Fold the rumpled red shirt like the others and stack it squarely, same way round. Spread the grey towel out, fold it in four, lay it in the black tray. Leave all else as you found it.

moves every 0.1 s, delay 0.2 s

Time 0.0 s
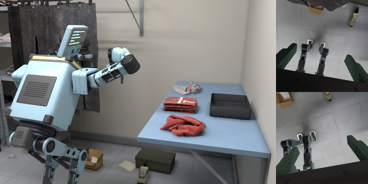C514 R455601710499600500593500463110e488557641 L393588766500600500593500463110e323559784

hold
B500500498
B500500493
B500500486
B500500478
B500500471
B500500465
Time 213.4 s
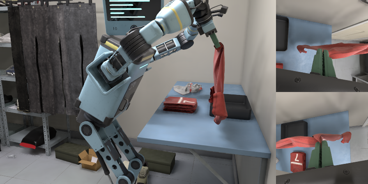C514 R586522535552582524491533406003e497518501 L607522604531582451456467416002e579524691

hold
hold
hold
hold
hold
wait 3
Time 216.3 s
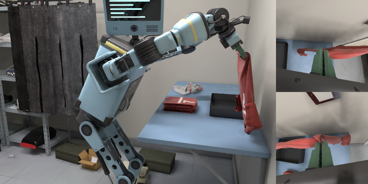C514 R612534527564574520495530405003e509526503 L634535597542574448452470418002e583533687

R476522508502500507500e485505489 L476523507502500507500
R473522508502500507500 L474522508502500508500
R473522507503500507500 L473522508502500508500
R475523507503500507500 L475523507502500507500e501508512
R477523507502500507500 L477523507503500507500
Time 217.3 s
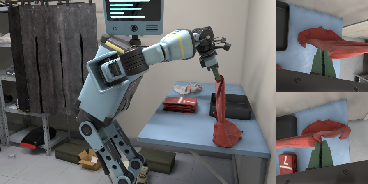C514 R587560534544586526487535407003e494534493 L608560605523586454460465415002e584545700

R478522506502500507500 L478522506502500506500
R478522506502500507500 L478523506502500506500e499508509
R478522507502500506500 L479522507502500506500
R478522507502500506500 L479522507502500507500
R478523506502500506500 L478523506501501506500
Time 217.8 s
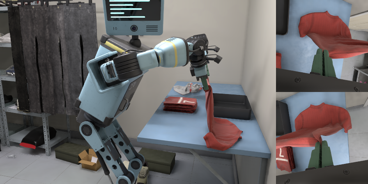C514 R575572538534589529482536409003e488538490 L596572609513589457464464414002e584550704

R479522506502500506500 L478522506501500506500
R479522507502500506500 L478522507502500506500
R478522506502500506500 L479522507502500506500
R478522506502500506500 L479522506502500506500
R478522506502500506500 L478522506502500507500
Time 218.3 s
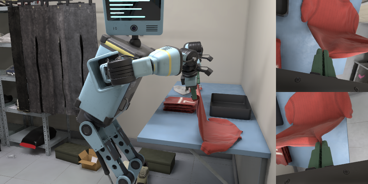C514 R563584541524592532478537410003e483543488 L584585612503592460468463413002e584557708

R478522507501500506500e492504499 L478523506502500507500
R478522507502500506500 L478522507502500506500
R478521507502500506500 L478521507502500506500
R477522506502500507500 L478522506502500506500e498509506
R477522506502500507500 L478522506502501506500
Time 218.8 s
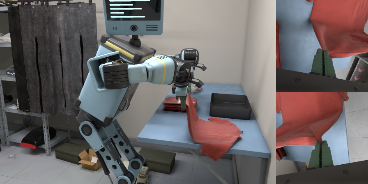C514 R551596545514593535474538411003e478547486 L572597616492593463473463411002e582564711

R477521506502500506500 L478521507502500506500
R477521507502500506500 L478521507502500507500
R478521507502500506500 L477521507502500507500
R478521507502500507500 L477521507502500507500
R476520507502499507500 L477520507502500506500
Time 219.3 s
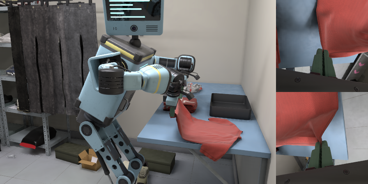C514 R539608549503592539469538412003e473552485 L560608620481592467477463410002e581571713

R477519506502500506500 L478519507501500506500
R481516505501500505500e496503500 L482516505501500505500
R487511504501500504500e499499500 L487511504501500504500
R494505502e499500500 L493505502
hold
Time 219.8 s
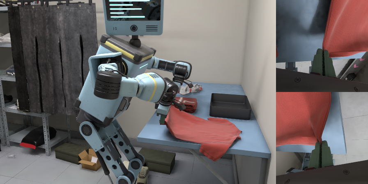C514 R528618552493591541466537413003e471554485 L549618623472591469481463409002e579577715

R499500500
R500500500
hold
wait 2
R497502500500500501500 L497503501501500501500
R493505501 L494506503
